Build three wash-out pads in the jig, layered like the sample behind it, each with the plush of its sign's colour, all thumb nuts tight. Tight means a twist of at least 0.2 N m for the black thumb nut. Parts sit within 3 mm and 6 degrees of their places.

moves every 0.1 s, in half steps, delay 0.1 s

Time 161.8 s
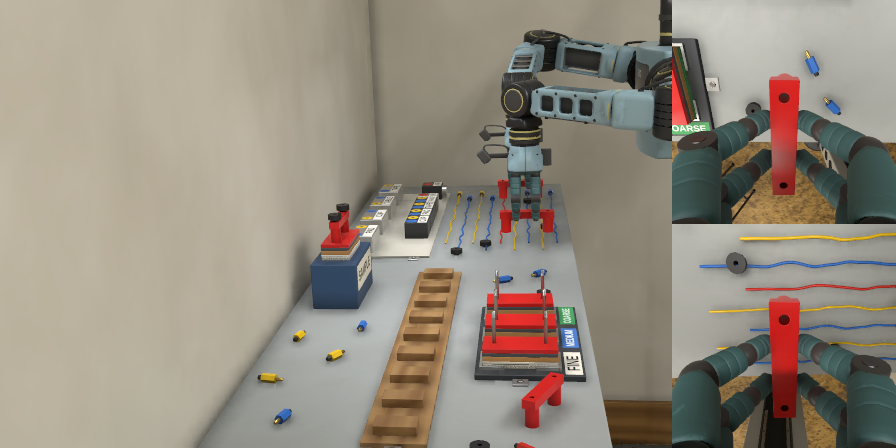C514 R598615787501600501519499598014t519485630i519515631m481515631r481485631e625546857 L584611696500600500519500598014t519515630i519485630m481485631r481515631e641560644

R475472399
R481476420
R488486453
hold
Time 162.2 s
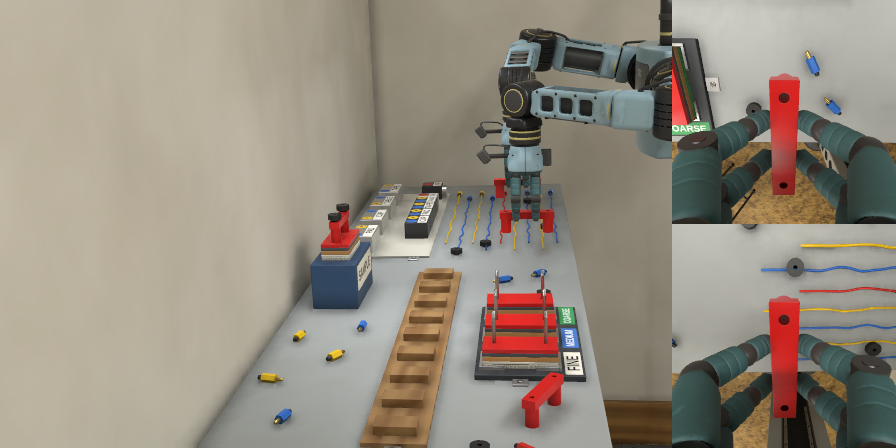C514 R593610768501600501518499598014t519485630i519515631m481515631r481485631e620544839 L584612695500600500519500598014t519515630i519485630m481485631r481515631e641560644

hold
hold
R502498502
hold
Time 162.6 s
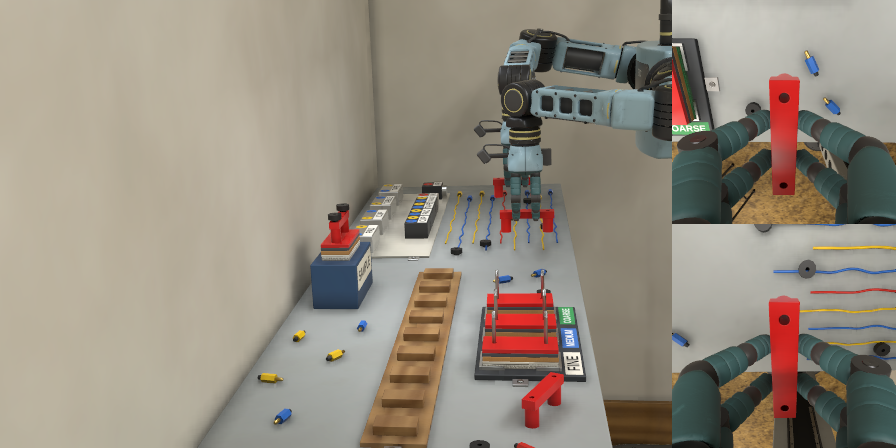C514 R592610766500600500518500598014t519485630i519515631m481515631r481485631e619544837 L584611696500600500519500598014t519515630i519485630m481485631r481515631e641560644

B500504500
B500510500
B500519500
B500526500
